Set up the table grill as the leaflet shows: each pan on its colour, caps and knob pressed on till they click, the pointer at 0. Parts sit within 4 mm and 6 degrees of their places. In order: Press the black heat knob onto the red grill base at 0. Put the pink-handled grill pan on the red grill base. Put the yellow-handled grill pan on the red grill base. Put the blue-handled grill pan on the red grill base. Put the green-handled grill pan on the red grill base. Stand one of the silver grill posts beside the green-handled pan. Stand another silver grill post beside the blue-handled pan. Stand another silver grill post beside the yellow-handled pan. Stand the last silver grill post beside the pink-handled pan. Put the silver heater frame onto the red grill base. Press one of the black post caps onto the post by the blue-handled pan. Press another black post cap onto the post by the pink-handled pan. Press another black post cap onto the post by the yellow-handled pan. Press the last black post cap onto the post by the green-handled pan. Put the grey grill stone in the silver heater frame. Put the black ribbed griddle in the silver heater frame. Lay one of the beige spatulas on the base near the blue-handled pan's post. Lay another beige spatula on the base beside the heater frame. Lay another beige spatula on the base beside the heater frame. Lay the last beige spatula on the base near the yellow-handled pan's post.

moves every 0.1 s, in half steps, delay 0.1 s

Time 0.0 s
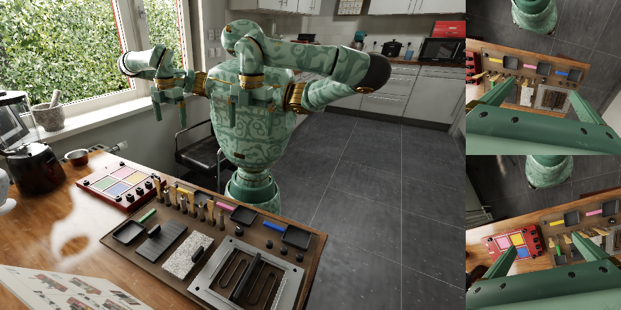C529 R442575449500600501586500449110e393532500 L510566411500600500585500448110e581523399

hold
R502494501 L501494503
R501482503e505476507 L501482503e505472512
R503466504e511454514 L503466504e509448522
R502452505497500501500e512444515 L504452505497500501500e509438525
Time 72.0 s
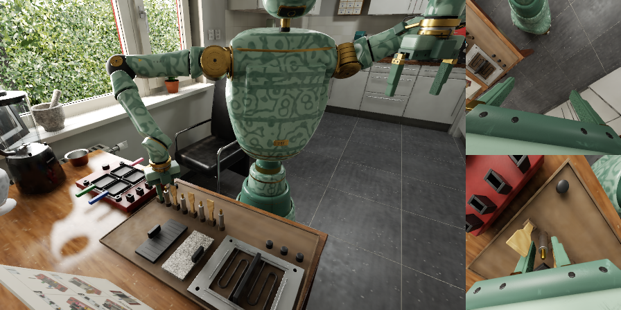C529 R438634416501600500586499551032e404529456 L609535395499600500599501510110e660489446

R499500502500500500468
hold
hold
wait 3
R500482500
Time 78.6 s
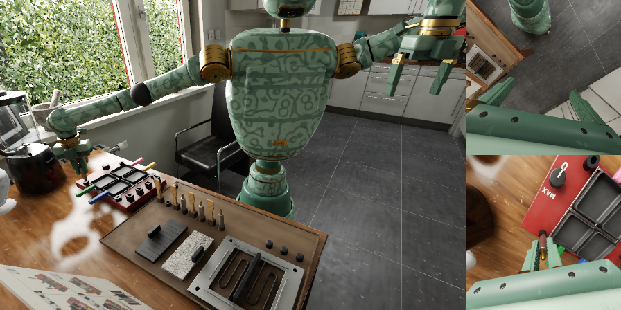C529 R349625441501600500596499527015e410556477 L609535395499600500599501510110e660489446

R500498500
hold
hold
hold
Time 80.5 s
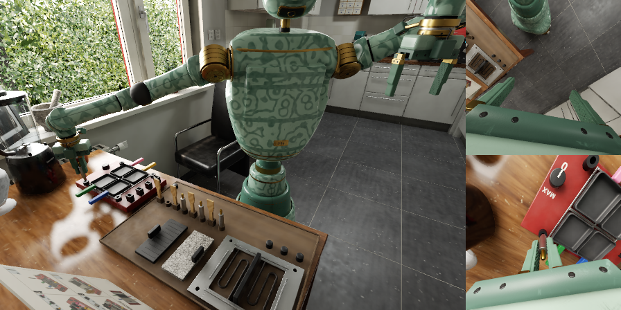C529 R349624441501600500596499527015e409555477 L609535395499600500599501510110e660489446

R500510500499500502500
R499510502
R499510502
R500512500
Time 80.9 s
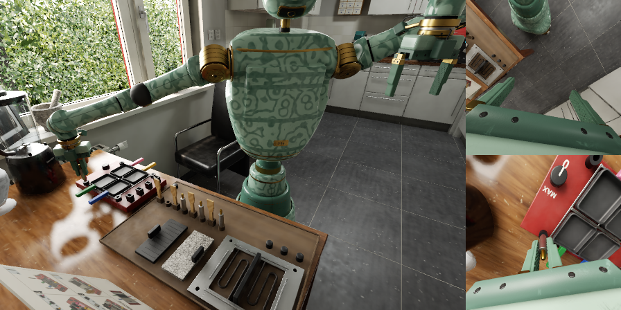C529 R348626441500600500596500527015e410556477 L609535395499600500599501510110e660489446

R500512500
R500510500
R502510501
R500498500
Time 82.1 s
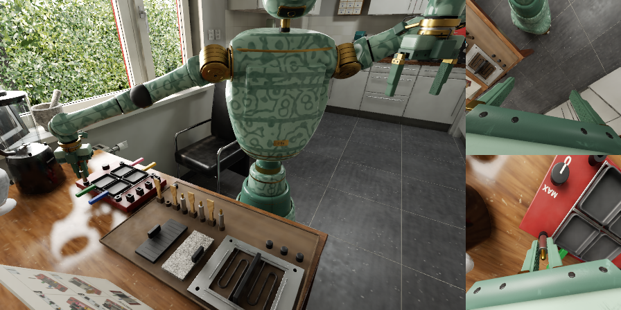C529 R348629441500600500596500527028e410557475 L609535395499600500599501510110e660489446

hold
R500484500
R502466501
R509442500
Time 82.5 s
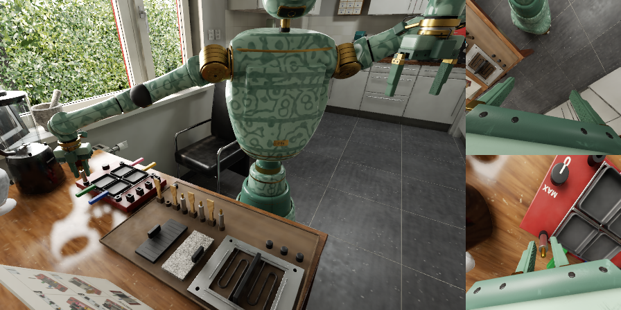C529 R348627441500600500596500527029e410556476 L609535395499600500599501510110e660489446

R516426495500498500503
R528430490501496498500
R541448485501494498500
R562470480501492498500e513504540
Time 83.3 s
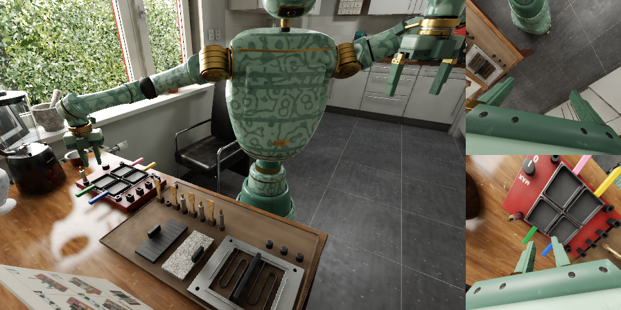C529 R371610433499600500593501536032e412553491 L609536395500600500599501510110e660489446

R620502459499486497500e504498513
R619502458499486497500e499496502
R621502457499484497500e493492487
R621502457499484497500e489490478
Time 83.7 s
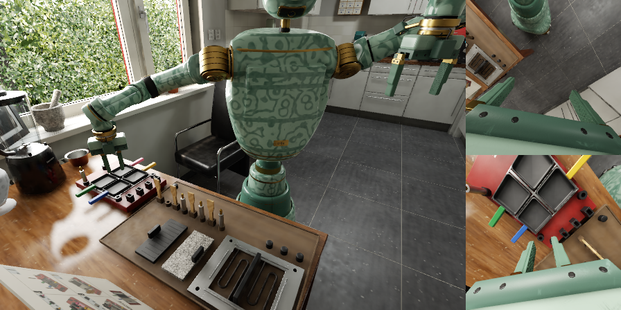C529 R396611424499600500589501545032e413552495 L609535395500600500599501510110e660489446

R621502457499486497500e484488465
R620502456499486497500e476472447
R620502456499486497500e466442426
R620502456501484498500e464422400
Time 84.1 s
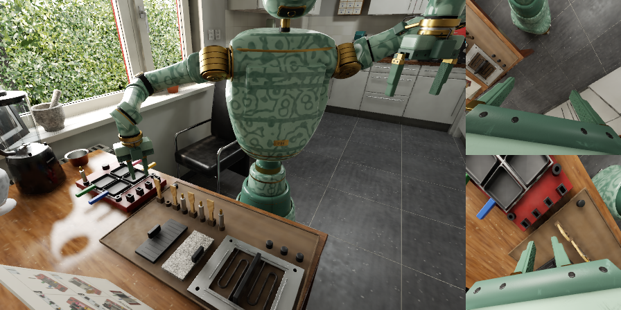C529 R421611415499600500584500555032e409548487 L609536395500600500599500510110e660489446

R621502457501484498500e472416375
R621502457499484497500e489430361
R621502457499486497500
R620502459499486497500
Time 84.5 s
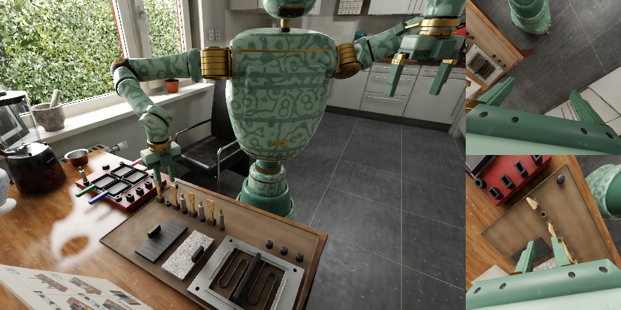C529 R446612406499600501577500564032e404532463 L609536395500600500599500510110e660489446

R611506460499486497500e533488375
R593516469499488497500
R568526477499492497500
R544530485
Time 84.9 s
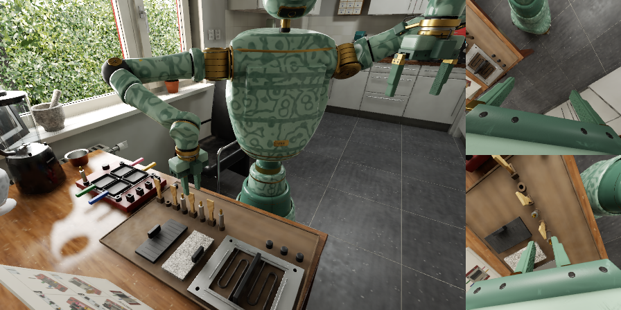C529 R467615399500600501571500570032e410529436 L609536395500600500599501510110e660489446

R525528491499498497500
R512516495
hold
hold
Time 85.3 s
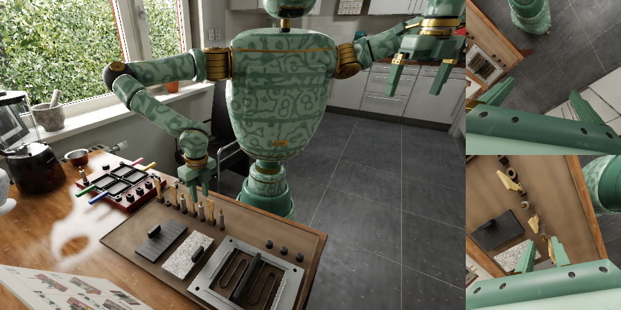C529 R472619397501600501570499571032e415531427 L609535395499600500599501510110e660489446

hold
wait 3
R502512501
R502530501
R501550503500498500500
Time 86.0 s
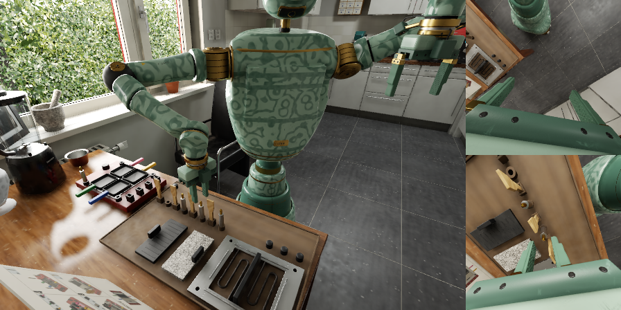C529 R472620397501600500570499571032e415531427 L609535395499600500599501510110e660489446

R500560500
R500554500
R501538503
R501518503
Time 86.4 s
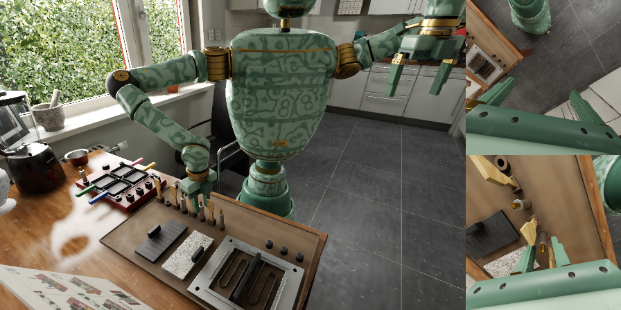C529 R472632397501600501570499572032e418536423 L609536395499600500599501510110e660489446

R500506500
R500500500
hold
R500498500500500500468
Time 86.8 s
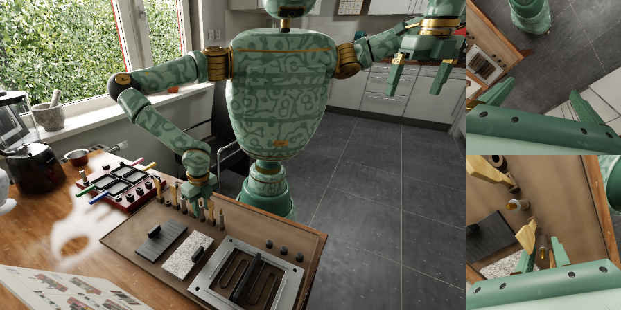C529 R472634397501600501570499572032e419537423 L609535395499600500599501510110e660489446

hold
hold
hold
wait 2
R501486503
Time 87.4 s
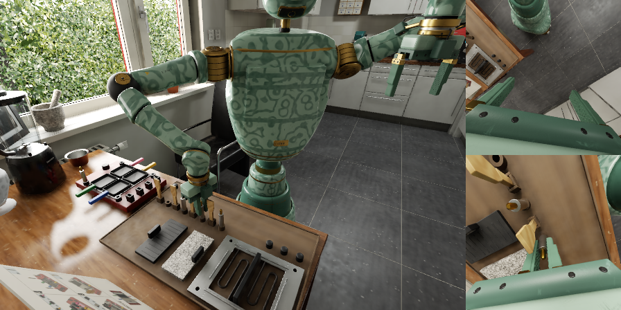C529 R472634397501600501570499572015e419537423 L609536395499600500599501510110e660489446

R501468503
R497442501
R495418502
R489398503
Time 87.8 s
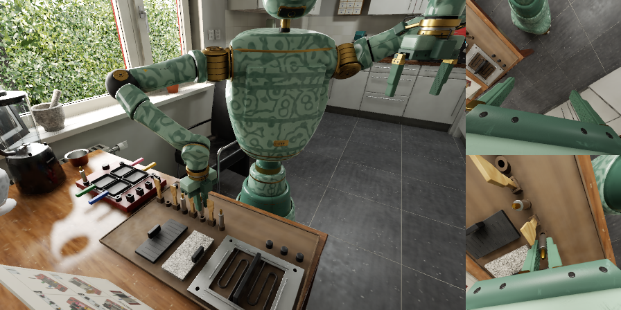C529 R472628398501600500570499572015e416534425 L609536395499600500599501510110e660489446

R484390505
R481402506
R478422507
R469450507
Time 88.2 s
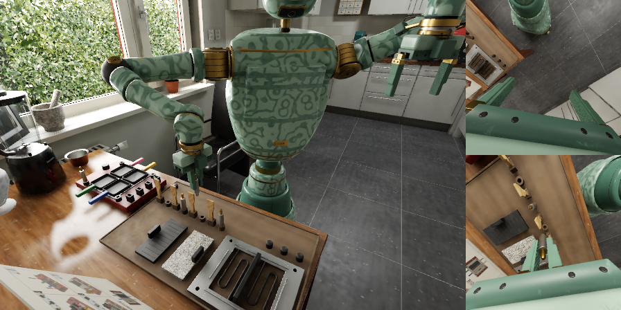C529 R469606398501600500570499572015e411528435 L609535395499600500599501510110e660489446

R456476511
R434500515
R413516520
R396526527
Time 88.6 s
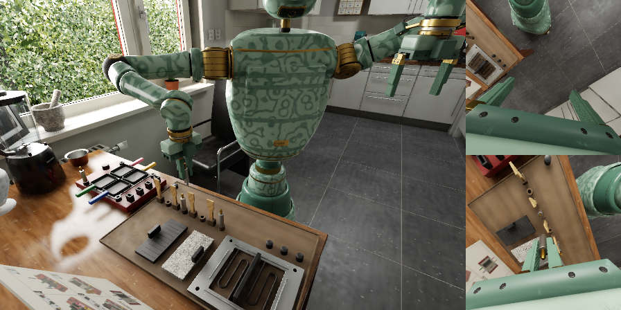C529 R460600400501600500569499572015e406528447 L609536395499600500599501510110e660489446

R388530530e491520599
R385530531e497522593
R386530529e501520584
R385530531e505514568
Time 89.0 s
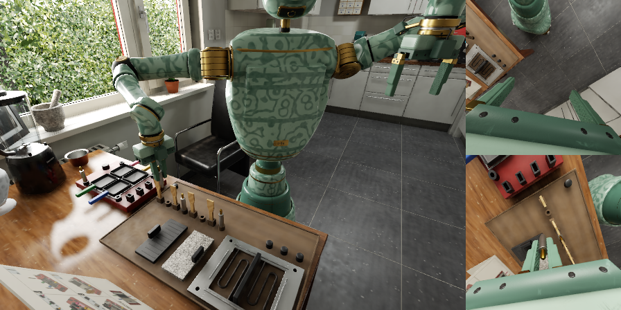C529 R437606406501600500569499572015e404532468 L609535395499600500599501510110e660489446

R384530528e507514556
R383530530e507512542
R386532529e507512531
R399532526e505512521
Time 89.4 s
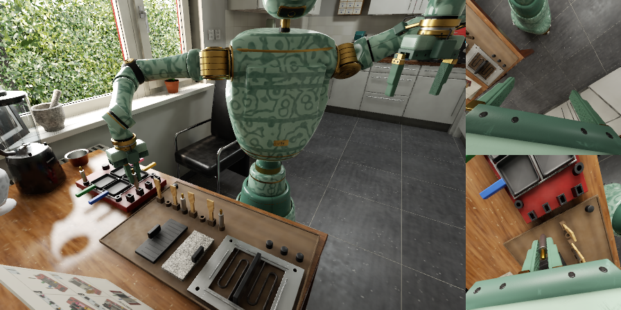C529 R412613412502600500569499572015e405535480 L609535395499600500599501510110e660489446

R416530519e503514506
R443526511
R468522506
R487514504
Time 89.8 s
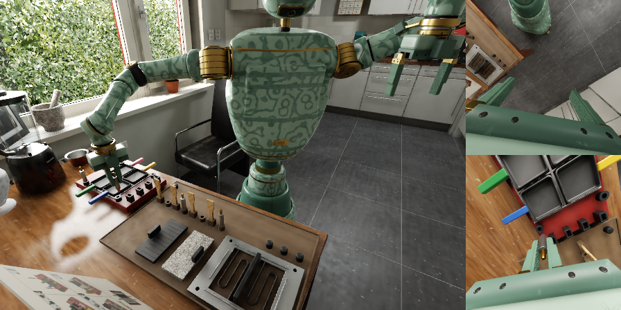C529 R394620417501600500570499572015e406538483 L609535395499600500599501510110e660488446

hold
hold
hold
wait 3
R500502500
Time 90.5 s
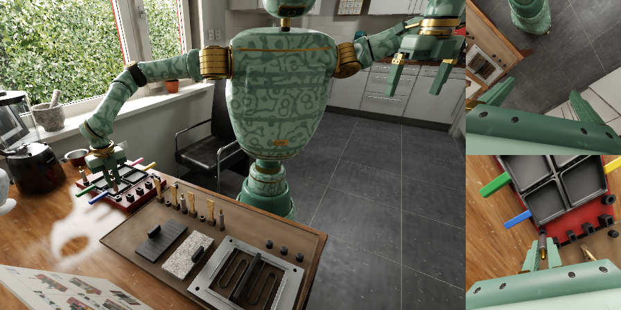C529 R393622417501600500570500572015e406538482 L609535395499600500599501510110e660488446

R501506498
R499508497
R500510500
R500510500
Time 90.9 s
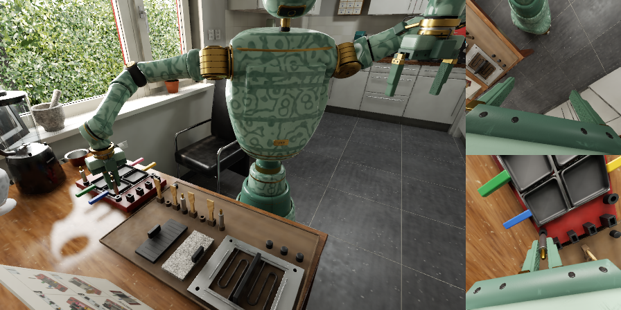C529 R393623417501600500570499572015e405538481 L609535395499600500599501510110e660488446

R500510500
R500510500
R502510501
R500510500e497492492
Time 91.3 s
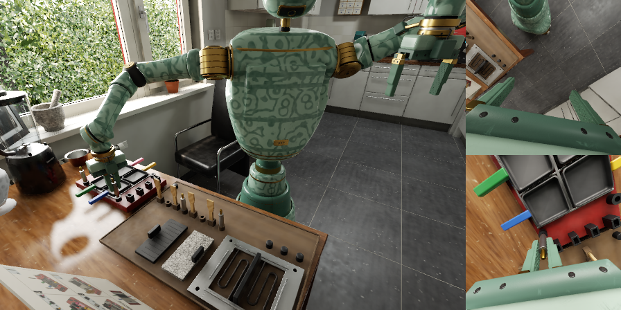C529 R393626417501600500570499572015e405538480 L609535395499600500599501510110e660488446

R500510500e497488489
R500510500
R500510500
R499510502
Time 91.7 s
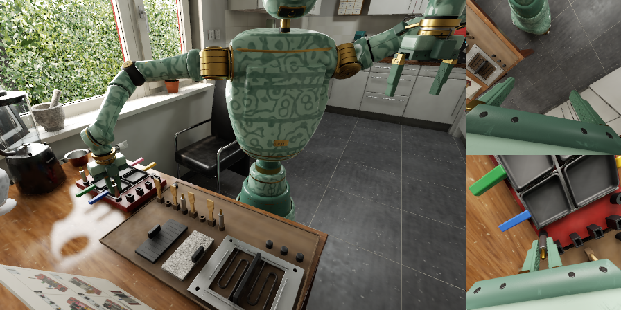C529 R393628417501600500570499572015e405536478 L609536395499600500599501510110e660489446

R502510501e497492487
R500498500e500500500
hold
R500500500
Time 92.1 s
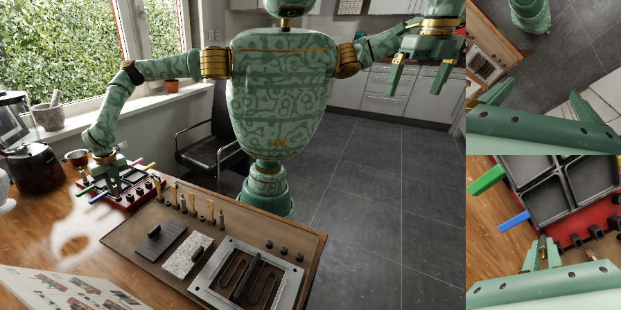C529 R393629417501600500570500572015e404536477 L609536395499600500599501510110e660489446

hold
hold
hold
R500500500500500500514
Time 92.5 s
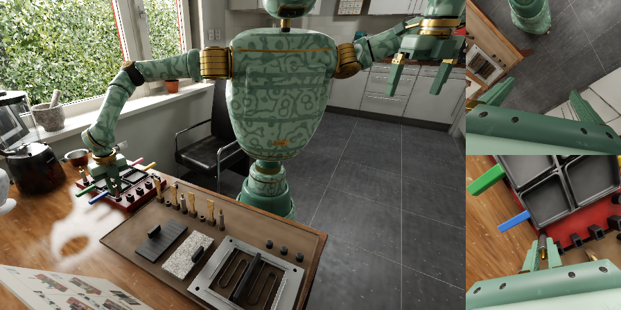C529 R393629417501600500570500572015e405536477 L609535395499600500599501510110e660489446

hold
hold
hold
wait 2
R501484503e499488506
